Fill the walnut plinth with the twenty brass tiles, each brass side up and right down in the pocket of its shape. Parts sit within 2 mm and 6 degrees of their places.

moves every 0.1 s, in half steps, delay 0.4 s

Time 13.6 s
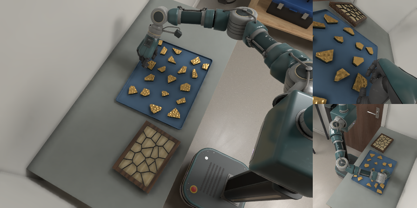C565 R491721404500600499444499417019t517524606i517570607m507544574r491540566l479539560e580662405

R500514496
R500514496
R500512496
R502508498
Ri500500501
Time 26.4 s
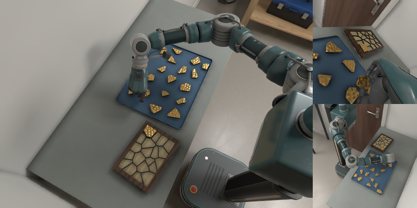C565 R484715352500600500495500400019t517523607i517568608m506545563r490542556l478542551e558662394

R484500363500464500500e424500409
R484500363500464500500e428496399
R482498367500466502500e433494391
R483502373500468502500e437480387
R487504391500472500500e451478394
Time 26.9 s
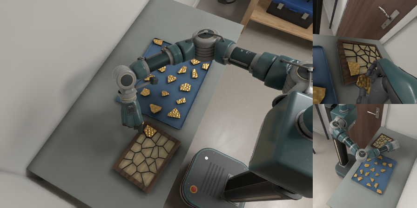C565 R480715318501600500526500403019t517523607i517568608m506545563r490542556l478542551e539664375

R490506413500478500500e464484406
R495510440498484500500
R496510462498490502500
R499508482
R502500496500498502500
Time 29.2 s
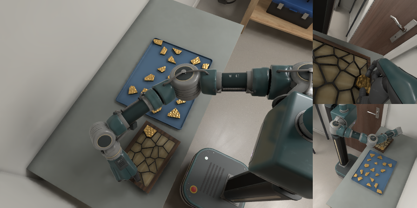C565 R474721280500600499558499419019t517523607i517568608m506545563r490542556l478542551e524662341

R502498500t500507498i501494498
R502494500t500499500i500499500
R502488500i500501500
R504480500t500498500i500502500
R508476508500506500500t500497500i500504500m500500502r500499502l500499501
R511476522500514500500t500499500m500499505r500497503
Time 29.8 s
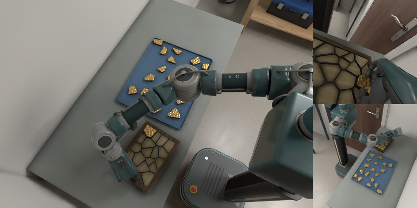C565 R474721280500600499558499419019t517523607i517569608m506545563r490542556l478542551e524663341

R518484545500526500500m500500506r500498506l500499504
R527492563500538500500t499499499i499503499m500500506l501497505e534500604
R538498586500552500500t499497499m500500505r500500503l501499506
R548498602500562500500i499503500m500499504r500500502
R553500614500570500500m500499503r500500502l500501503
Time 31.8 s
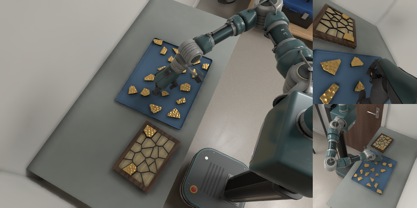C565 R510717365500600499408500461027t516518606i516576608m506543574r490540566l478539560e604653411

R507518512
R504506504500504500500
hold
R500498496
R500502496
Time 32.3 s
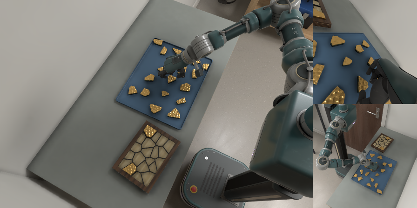C565 R517722383501600499400501499027t516518606i516576608m506543574r490540566l478539560e616651411

R500514496
R500524494t500502500i500497500
R500520494500498500500t501504500i501495500
R500510496t501504500i501495500
Rt501503500i501495500
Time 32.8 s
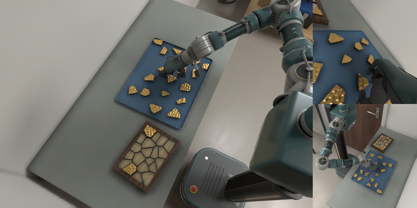C565 R517723383500600499400500500027t516518606i516576608m506543574r490540566l478539560e616651411

Rt500498500i499500500
R502500498500502500500t500501500i500497499m500500499r500500499l501500499
Rm500500498r500501498l501500498
Rt500504499i501495499m500500497r500500497l500500497
Rm500500497r500500497
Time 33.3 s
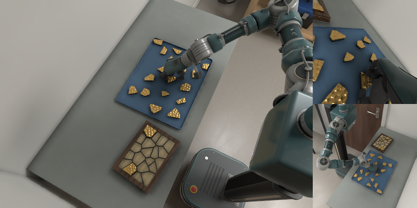C565 R517726383500600499400500499021t517521606i517571608m506543574r490540566l478539560e615653410

Rt500504499i501494499m500500497r500501498l500500498
R500496496t500505499i501493498r500501498l500501498
R500492496m500500498r500501498
R500486498t500506498i501492497m500501498r500501498l500501498
R500478496502498500500
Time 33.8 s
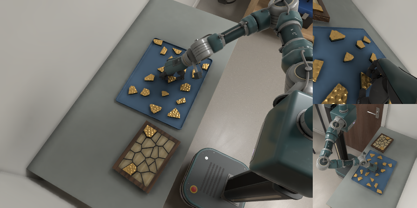C565 R517726383500600499400500500021t517522607i517570608m506543570r490540562l479539556e615653410

R497470488502490500500t500509497i501490497m500501498r500501498
R493466478500480500500
R488464459500466500500t501510497i502489496m500500498r499500498l500500498
R482464443500450500500
R475470423500432500500t501511496i502488495m500500498r500501498l500501498
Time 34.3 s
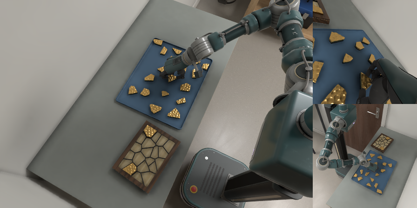C565 R517722382500600499400500497021t517521607i517570608m506544567r490542560l478541554e616651411

R472478411500418500500
R468486403500410500500
R468494401500408500500m500500498r500500499e396516491
R468498401498410500500e387518483
R470500401498410500500e381522473
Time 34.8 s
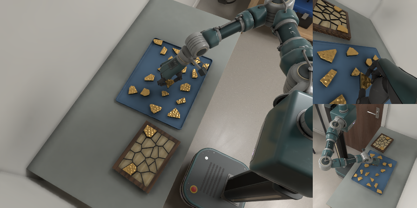C565 R512715367501600500413500451021t517521607i517570608m506545564r490543557l478542552e606651411

R470498403500410502500e380524463
R470498403500408502500e372522448
R470498403500410500500e369518434
R468498401500410500500e369514420
R468500403500410500500e374510406
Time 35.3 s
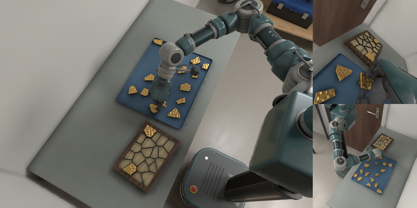C565 R504714343501600499474500404021t517521607i517570608m506545563r490543556l478542551e577656406

R470500403500410500500e379502393
R470500403500410500500
R470502403500412502500
R474506415500424502500
R479508431500438500500
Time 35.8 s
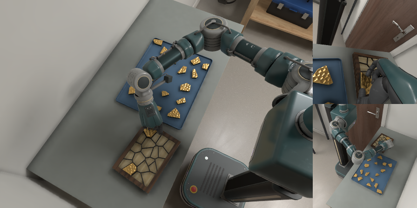C565 R496714319501600499551499414021t517521607i517570608m506545562r490543556l478542551e545659385

R486508453500456500500
R493510468500470500500
R497508486500486502500
R500502494
hold
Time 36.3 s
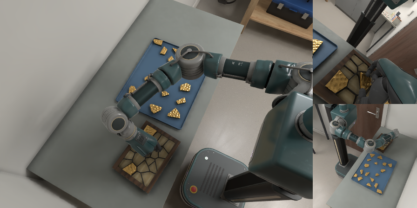C565 R490716299501600499591499459021t517521607i517570608m506545562r490543556l478542551e527659356

hold
R500506498500498500500e496494494
R500512496t499512496
R500514496
R502514498
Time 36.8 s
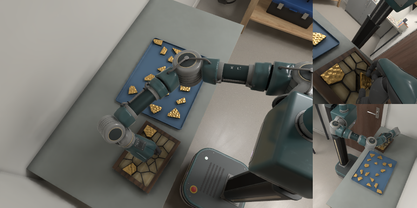C565 R489717298501600499594499465021t517521607i517570608m506545562r490543556l478542551e526659353

R502512500
R502510500
R502508498
R502506498
hold
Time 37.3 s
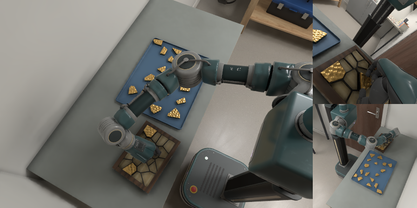C565 R489720297501600499594499466021t516522607i517570608m506545562r490543556l478542551e526660352

hold
Rt501509497i502491496
R502496498t500503499i500497499
R502488498t500499500i500501500
R502480502
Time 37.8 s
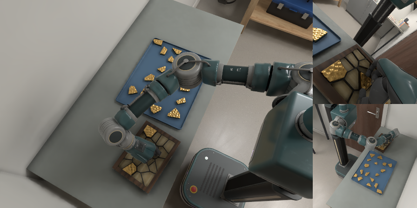C565 R489722297501600499594499466021t516522607i517570608m506545562r490543556l478542551e526660352

R502474510500506500500t500497500i500502500
R501476522502516500500i499504500m500499504r500499502l501498502
R500484542500530500500t500499499m500498507r500498506l500499503
R499494562500542500500i500502499m500499509l501498506
R498500588500558500500r500499503e550502594
R499500604500572500500m500501504r500500502l500500503e563500607
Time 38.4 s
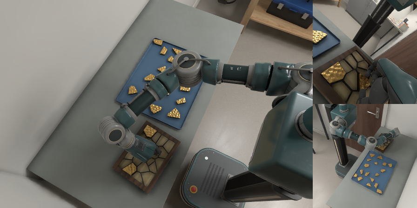C565 R489718299501600499593499463024t516520607i517572608m506545563r490543556l478542551e526658355

R499498616500580500500m500501502r500500502l500500502e575500609
R499500618500582500500m500500502l500500502e588500604
R497500618500584500500r500500502
R497500618500584500500r500500502
R497504616500580500500
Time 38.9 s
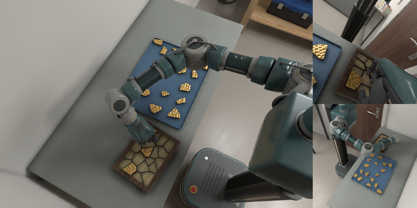C565 R488716319501600500565499424025t516519606i517574608m506543573r490541563l478540558e540659378

R499508610500576500500e584498556
R498514594502566500500e568496541
R499518574502554500500e553498528
R498524550502538500500
R499524530500524502500
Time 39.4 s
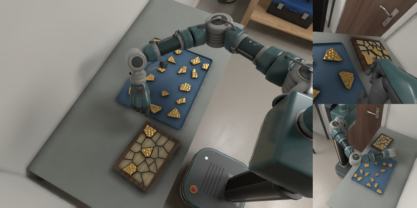C565 R487717350501600499499499400025t516519606i517574608m506543574r490541565l478539559e562659398

R499518512
R500506504
R500500498502500500500
hold
R502498496
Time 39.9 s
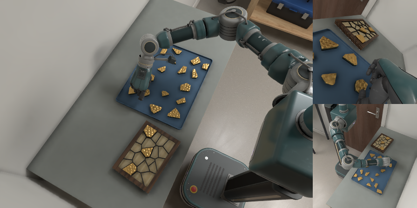C565 R487722365500600499462499407025t516519606i517574608m506543574r490541565l478539559e571660403

R502500496
R502510498
R502522496500498500500t500502500i500497500
R500520496t500504500i500495500
R500510496
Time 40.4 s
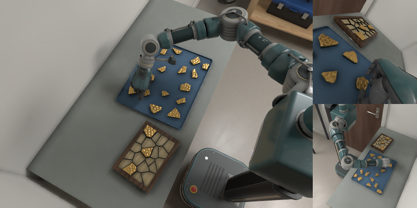C565 R486723365500600500462500408025t516519606i517574608m506543574r490541565l478539559e571660403

Rt500503500i500495500
Rt500498500i500499500
R502500498500502500500t500501499i500496498m500500499r500500499l500500499
Rm500500497r500500498l500500498
Rt501504499i501496499r500500497
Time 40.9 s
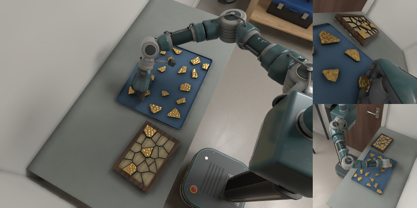C565 R486726365500600499463500407020t517522606i517570608m506543574r490541565l478539559e570661402

Rt501504499m500500497l501500498
Rt501504499i501495499m500500497r500501498l501501498
Rt500505499i501494499r500501498
R500498496i501493498m500500498r500501498l500501498
R500494496
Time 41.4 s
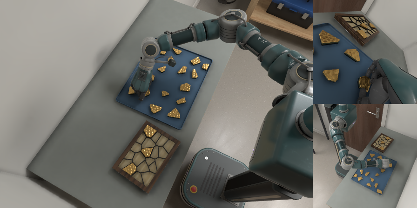C565 R487726365500600499462499408019t516522606i517569607m506543572r490541563l478539558e571661402

R500490498t500507498i501492497m500501498r499500498l500500498
R500482498t501509497i501490497m500501498
R500474492t501510496i501490496m500501498r500501498l500500498
R499468480
R498466460t501511496i502488496m500500498r500501498l500501499
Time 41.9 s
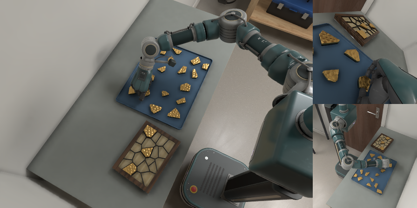C565 R487726365500600499462499408019t517523607i517569608m506543568r490542560l479541555e571661402

R493464436e480482495
R490466409502502500500e470480491
R485472387500504500500t501512495i502488494m500501498r500501499l500500499e459486482
R486482369500504500500e449494474
R484492361500504500500e439494465
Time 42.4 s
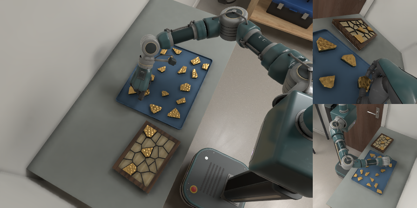C565 R486719360500600499462499408019t517523607i517569608m506545565r490543558l478541552e569658402

R484498359500504500500
R484502361500504500500
R485502375500504502500
R488504397
R491508424498502502500e462502462
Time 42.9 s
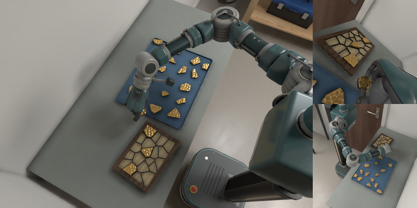C565 R482714330501600500459500409020t517523607i517569609m506545563r490543557l478541551e555655395

R496510448498502500500
R497508470
hold
hold
hold
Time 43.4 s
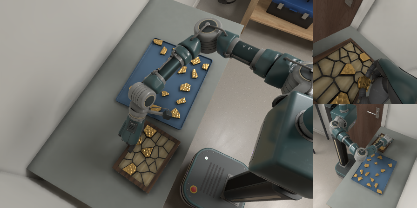C565 R479716304500600499457499410020t517523607i517569608m506545563r490543557l478541551e543656384

hold
hold
hold
R500500496
hold
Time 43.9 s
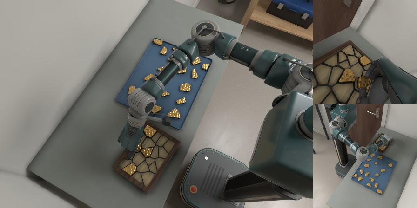C565 R479717302501600499457499410020t517523607i517569608m506545563r490543557l478541551e543656383

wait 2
R500504496
R500510496
R500516496
R500516498
R502514498500498500500
R502510498
R502508498
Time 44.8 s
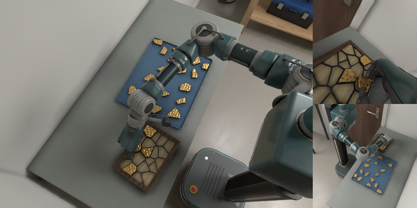C565 R479719301501600499457499410020t517523607i517569608m506545563r490543557l478541551e542657382

R500506498
hold
hold
R500498496t500509497i502490496r500500499
R500496498t500503499i501497499
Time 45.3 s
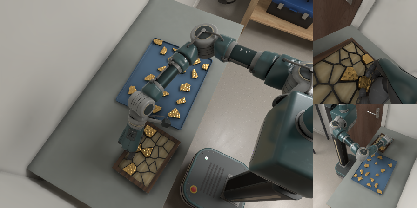C565 R479721301501600499457499409020t517523607i517569608m506545563r490543557l478541551e543659382

R500488498t500499500i500501500r500500501
R502480498t500498500r500500501
R504474506502496500500i499503500
R505476520502492500500t499498500i499505500m500499504r500499502l500499501
R508484542500484500500t500499499m500498507r500498506l501498505
R513494565500476500500i500502499m500498507r500499504
R518500589500468500500i500501499m500500506r499501504
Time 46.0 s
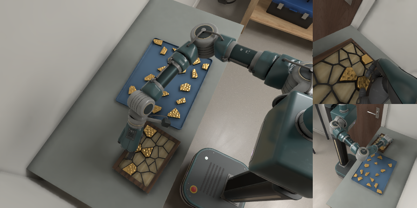C565 R479719302501600499458499409021t517521607i517569608m506545563r490543557l478541551e543658383

R521502605500460500500m500500504r500500502l500500502e537506532
R523500617500456500500m500500503r500500502e535502530
R523498621500454500500l500500502e527500523
R523500623500454498500r500499501e523500517
R523500623502454498500r500499501l501500502e514496511
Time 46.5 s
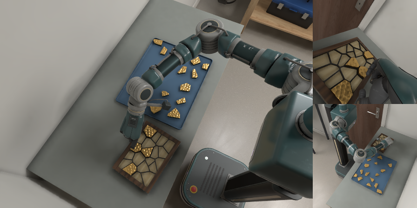C565 R481716317500600499476499403024t517520606i516574608m506544572r490542563l479539556e550659390

R523502621502452500500r500499501e508492506
R523502621502452500500r500499501e500488502
R523504621502454498500r500499501
R521506615502456498500
R518512597502462500500
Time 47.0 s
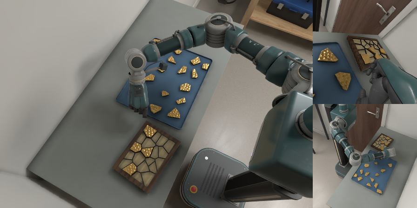C565 R487716349500600499516499401024t517520606i516574607m506543574r490541565l479539559e556658395

R515518577502470500500
R510524554504480498500
R507526534504486498500
R503516514
hold
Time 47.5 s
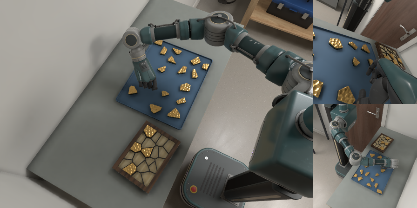C565 R492718377500600498550499413024t517520606i516574607m506543574r490540566l479539559e555657394

R502500498
hold
R502502496
R500512496
R502522496t500503500i500497500
R502520498500498502500t500505500i501495500
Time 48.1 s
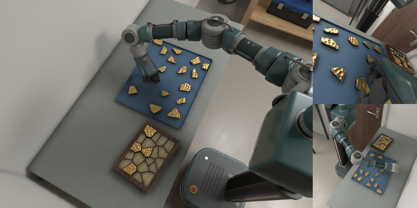C565 R493723384500600500557499418024t517520606i516574607m506543574r490540566l479539559e553658392

R502510498t500505500
R500502498500500500500i500495500
Rt500499499i500498499
Rt500504499i501494498m500500498r500500498l500500498
Rt500509497i501491496m500500497r500500497
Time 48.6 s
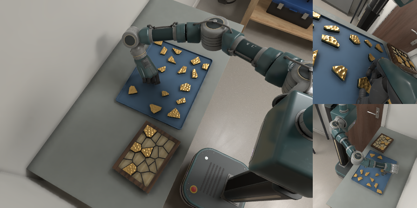C565 R493726384500600500558500418019t517523606i517571608m506543574r490540566l479539559e553660391

Rt501510497i502490496m500500497r500500497l501500497
Rt501512497i502489496m500500497r500500497
R502498496m500500497r500500497l501500498
R502496496m500500497r500500497l500500498
R502492498m500500497r500500497l500500498
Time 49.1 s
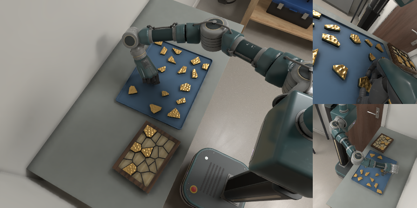C565 R493727384500600499557499418018t517523606i517569607m506543571r490540564l479539558e552660391

R502486498
R502478496500502500500t501512495m500500497r500501498l500501498e502486504
R503470484500506500500e508480510
R505466470502512500500e517484517
R508464450502524500500m500501498r499501498l500501498
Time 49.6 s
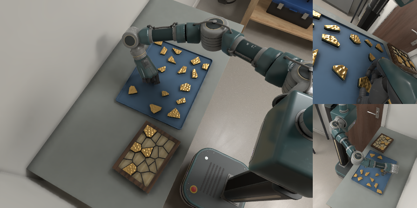C565 R493726384500600500557499418018t517523607i517569607m506543567r490540559l479539554e552659391

R509464428500534502500
R512470402498548502500
R517476381498558500500r500502499l500501499e549504528
R518484367500564500500e545502524
R518494363500566500500e539500520
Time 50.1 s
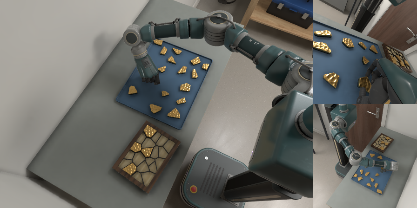C565 R494718377500600501547500412018t517524607i517569607m507544563r490541557l478541552e559656397

R518500361498568500500
R518500363498568500500
R518500369498564502500
R515500379500560502500
R515502383500558502500e469514481
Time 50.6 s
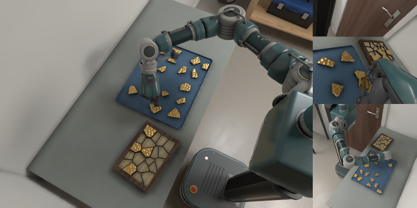C565 R498714347501600501497501400018t517524607i517569607m507544563r490543556l478542550e569656402

R515502381498556502500e464556464
R515504387498554502500e460578452
R512506402498550500500
R507506422500540500500
R504508446500528502500
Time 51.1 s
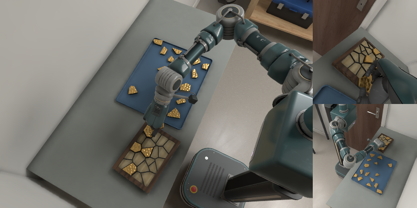C565 R502715316501600500447501415018t517524607i517569607m507544563r490543556l478542550e563660399

R503508468500516502500
R503506486500508500500
R502502494500502500500
hold
hold
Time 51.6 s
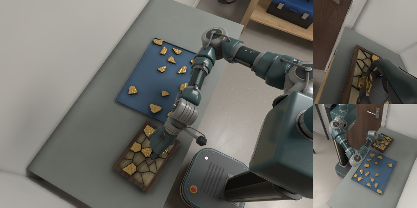C565 R505716297501600499422500437018t517524607i517569607m507544563r490543556l478542550e555672388

R500506498
R500512500
R502518500
R502516498502502500500
R502514496
